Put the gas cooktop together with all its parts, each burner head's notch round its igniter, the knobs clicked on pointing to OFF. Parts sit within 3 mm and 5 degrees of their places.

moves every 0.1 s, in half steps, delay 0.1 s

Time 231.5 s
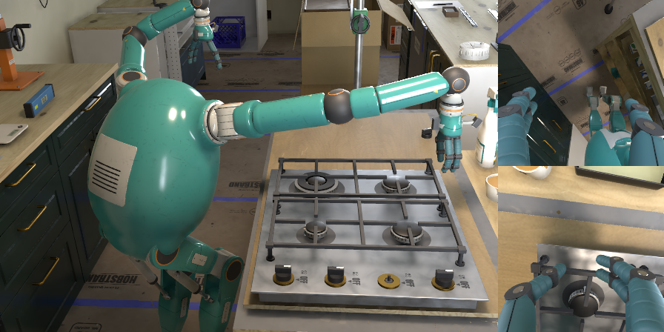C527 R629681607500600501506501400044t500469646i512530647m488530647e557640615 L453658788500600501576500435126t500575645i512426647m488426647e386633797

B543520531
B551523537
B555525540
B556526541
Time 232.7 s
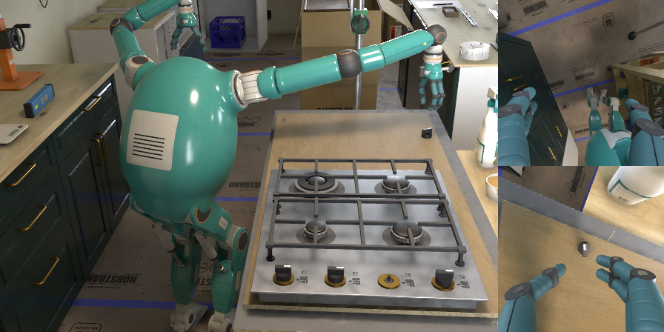C527 R648681714499600500530500405044t500469646i512530647m488530647e576640702 L432659846500600500590500455126t500575645i512426647m488426647e365633836

hold
hold
hold
hold
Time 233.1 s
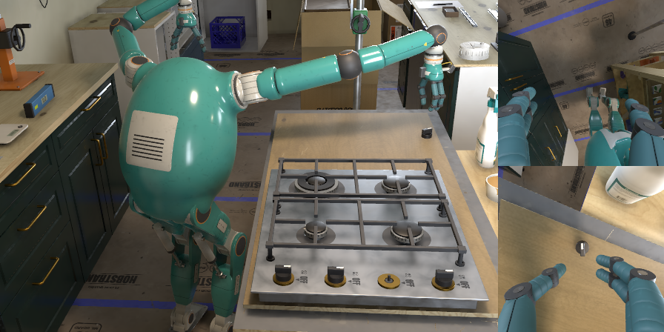C527 R648681713500600500530501405044t500469646i512530647m488530647e576640701 L432659845500600500589500455126t500575645i512426647m488426647e366633836

hold
R501518498t500505500i500495500m500495500
R501536498
R502554496t500505500i500495500m500495500
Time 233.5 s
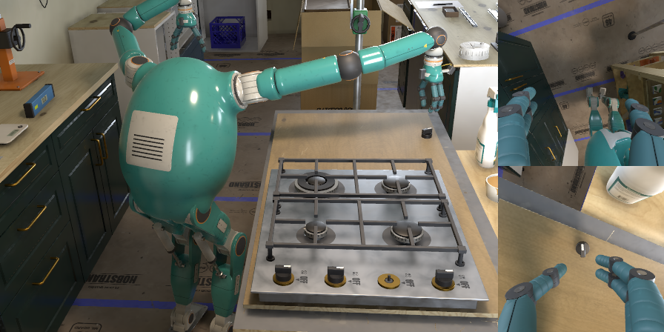C527 R648685713500600500530500405037t500473646i512527647m488527647e576641699 L432659845500600500589500455126t500575645i512426647m488426647e366633836

R502564496t500506500i500495500m500495500
R500568496501500498500i500495500m500495500
R500564496t500505498i500496499m500496499
R501550498t500517494i500486496m500486496
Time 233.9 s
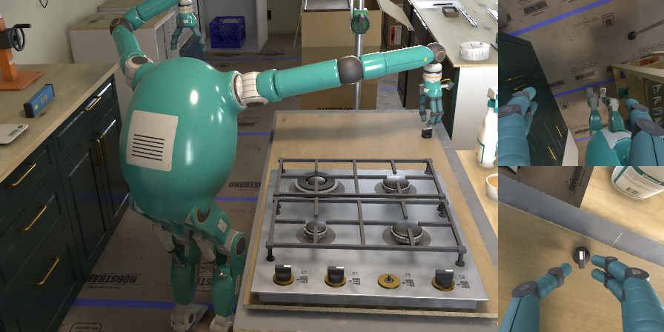C527 R648699712500600500530500405026t500479645i512522647m488521647e575643694 L432659845500600500589500455126t500575645i512426647m488426647e366633836

R500534500t500505499i500496499m500496499
R499518502t500511496i500491497m500491497
Rt500490503i500506502m500506502
Rt500489503
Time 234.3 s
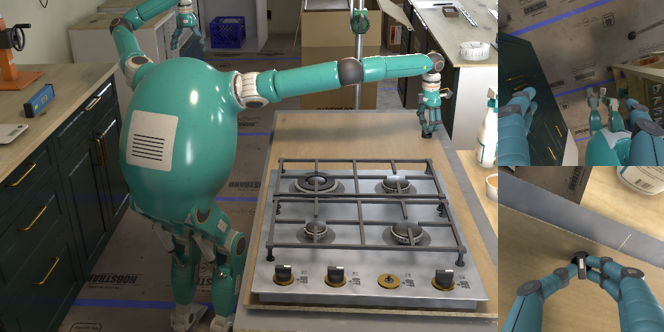C527 R648704712501600501530501405011t500487643i512515645m488515645e576644693 L432659845500600500589500455126t500575645i512426647m488426647e366633836

Rt500488504i500507503m500507503
Rt500501501i500498501m500498501
Rt500505500i500495500m500495500
Rt500507499i500494499m500494499
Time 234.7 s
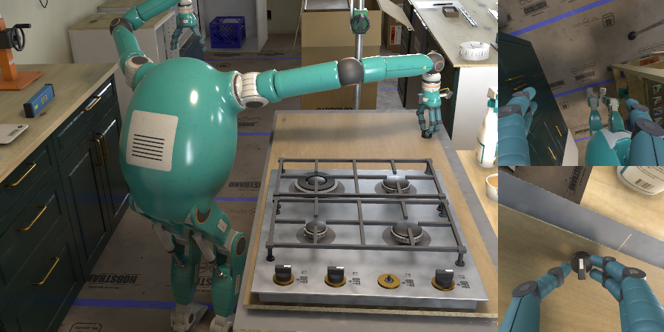C527 R648704712501600501530500405021t500480646i512518647m488518647e576644693 L432659845500600500589500455126t500575645i512426647m488426647e366633836

Rt500506500i500494500m500494500
Rt500505500i500495500m500495500
Rt500505500i500495500m500495500
Rt500501500i500494500m500494500
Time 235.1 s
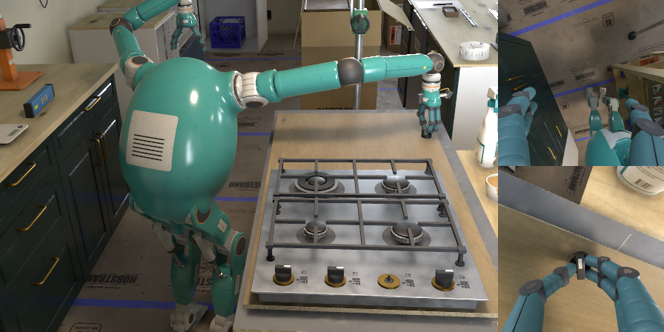C527 R648704712501600501530500405010t500485646i512513647m488512647e576644693 L432659845500600500589500455126t500575645i512426647m488426647e366633836

Rt500515493i500489495m500489495
Rt500529483i500478488m500478488
Rt500539472i500471482m500471482
R501498498t500537474
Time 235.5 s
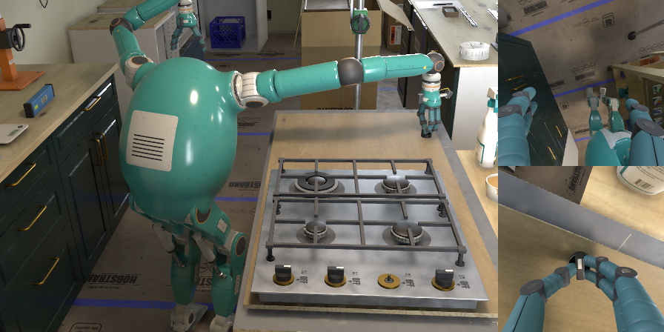C527 R648704712501600501530501405006t500487645i512510646m488510646e576644693 L432659845500600500589500455126t500575645i512426647m488426647e366633836

R499484497i500471483m500471483
R496468494
R488450479500492500500
R477440463500484500500
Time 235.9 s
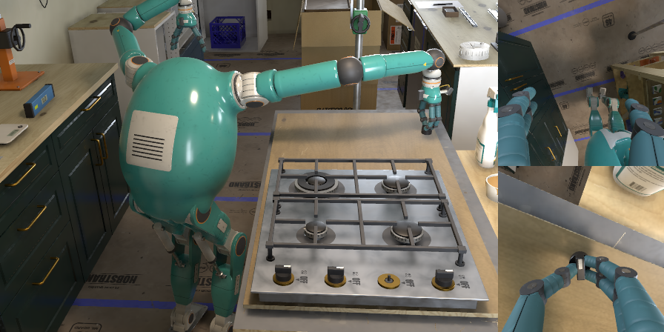C527 R647698710500600501533500405006t500488644i512510646m488510646e574641691 L432659845500600500589500455126t500575645i512426647m488426647e366633836

R471434449500478500500
R467434443500476500500
R468438441500478500500
R470446446499480502500
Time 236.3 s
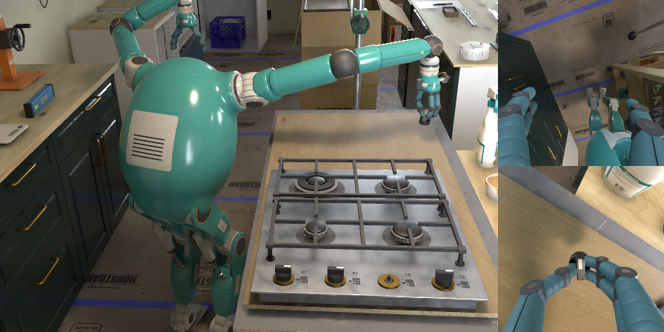C527 R640684698501600500548500412006t500488644i512510646m488510646e567632680 L432659845500600500589500455126t500575645i512426647m488426647e366633836

R477462460499484502500e480486471
R485476475502488501500
R492488488
hold
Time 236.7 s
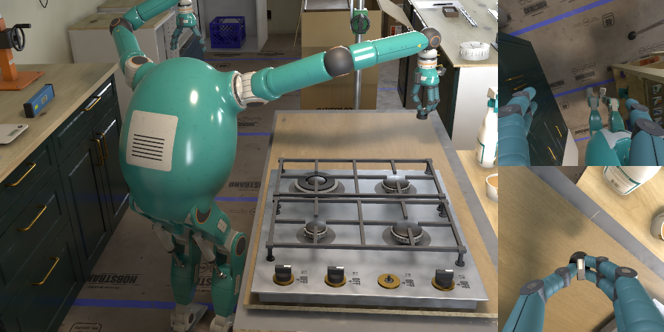C527 R637677692501600501556501417006t500488644i512510646m488510646e564629675 L432659845500600500589500455126t500575645i512426647m488426647e366633836

hold
hold
B497499496
B490495483
B480489466
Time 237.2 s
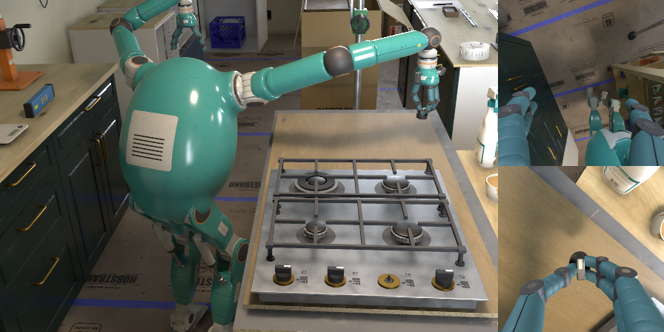C527 R636677690500600501555500416006t500488644i512510646m488510646e563629671 L433659845500600500589500455126t500575645i512426647m488426647e368633835

R502502492500500500500 B470485451
B463482440
B459481435
B460481435
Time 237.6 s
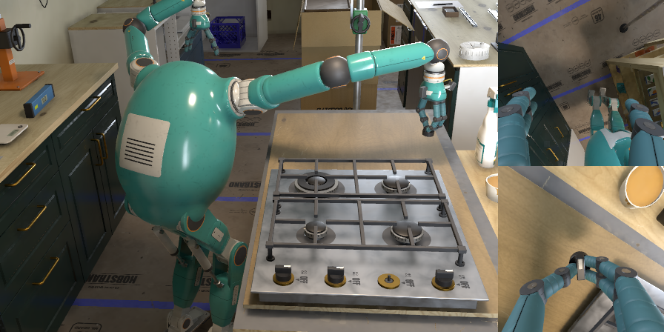C527 R629678643500600500541500409006t500488644i512510646m488510646e553629633 L453659828500600500581500441126t500575645i512426647m488426647e388633828

B464483441
B471486451
R500498504 B480490466
B490495483
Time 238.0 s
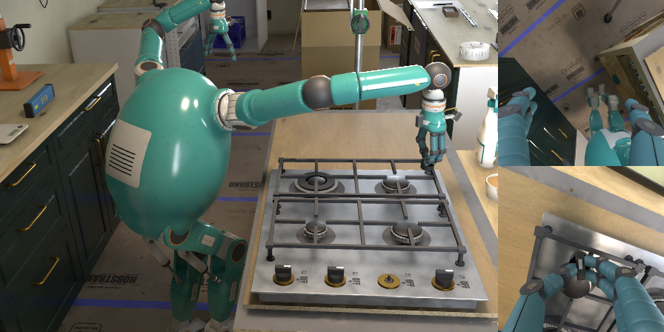C527 R613678595501600501525501403006t500488644i512510646m488510646e538629602 L470658807500600500570500428126t500575645i512426647m488426647e405633820

B496496491
B493492484
B486484469
B479477454
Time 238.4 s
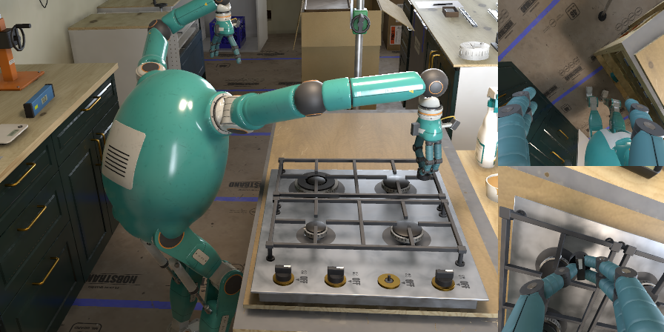C527 R608677583501600500520500402006t500488644i512510646m488510646e533630591 L475659802500600499566500425126t500575645i512426647m488426647e412633816

Rt500536476i500470482m500470482 B474472444
B471470439
B471470439
B472472442
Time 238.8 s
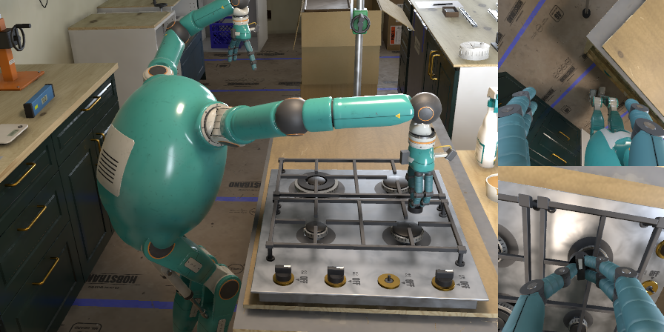C527 R587678537501600500503500400005t500488644i512510646m488510646e514629557 L494659775500600500553500415126t500575645i512426647m488426647e435633800

B476476450
B482482462
B490489476
B496496490
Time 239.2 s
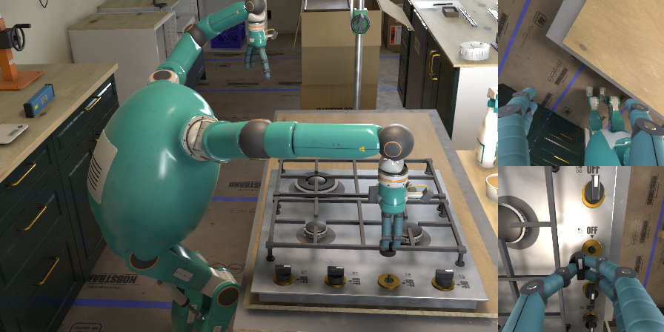C527 R564678502501600501489501401005t500488644i512510646m488510646e497629536 L505658751500600501540501408126t500575645i512426647m488426647e449633787

hold
hold
hold
hold
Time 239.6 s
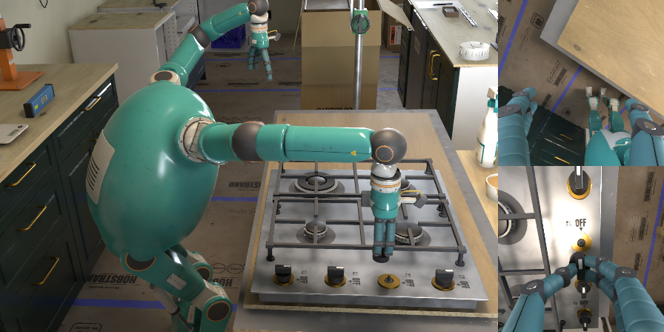C527 R563677502501600500489500401005t500488644i512510646m488510646e497629536 L506659751500600500540500408126t500575645i512426647m488426647e449633787

hold
hold
R502502501
R510514498497500501500
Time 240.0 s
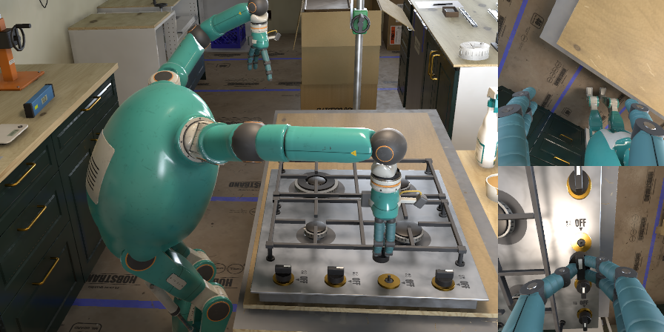C527 R563678502501600500489500401005t500488644i512510646m488510646e497630536 L506659751500600500540500408126t500575645i512426647m488426647e449633787

R518528495495500502500
R522534495493502501500
R520532496494502499500
R512524497
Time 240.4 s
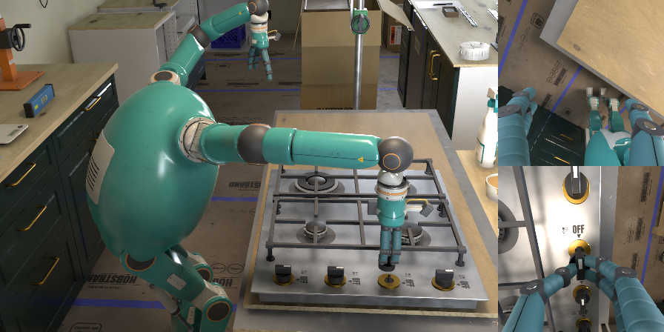C527 R567684500500600496488496401005t500488644i512510646m488510646e501632537 L506659751500600500540500408126t500575645i512426647m488426647e449633787

R504518500
R502514501
R500512500
R500514500
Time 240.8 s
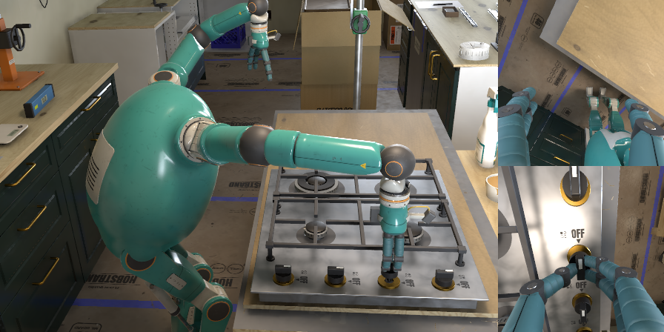C527 R568688500500600495488496401005t500488644i512510646m488510646e501632537 L506659751500600500540500408126t500575645i512426647m488426647e449633787

R500514500
R498510499
hold
R500500500
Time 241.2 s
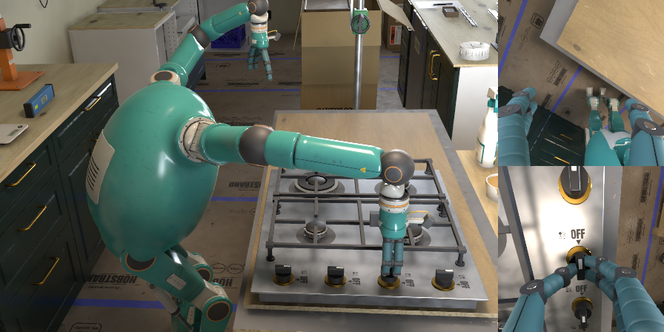C527 R568690500500600496488496401005t500488644i512510646m488510646e501632536 L506659751500600500540500408126t500575645i512426647m488426647e449633787

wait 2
R500508500
R500516500t500535477
R500520500
R500522500
